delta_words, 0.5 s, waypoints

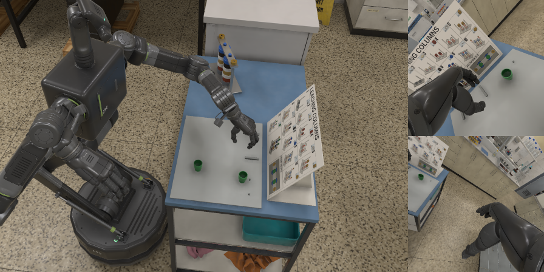R -238 857 560, 0 100 0, 95 0 -32, 96, tips 15 -12 123, 21 106 124, 4 106 125, -13 107 122, -28 104 102. L 195 1155 962, 0 100 0, -94 0 35, 46, tips 15 -16 124, 24 -77 126, 6 -77 126, -10 -40 66, -22 -39 60. Base. Camera 1283, 3 76 65, 100 -3 0

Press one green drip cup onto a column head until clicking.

R right 0 tipaway 0 L right 5 down 47 near 96 ccw 4t500500500i500500500r500500500l500500500 B500500500
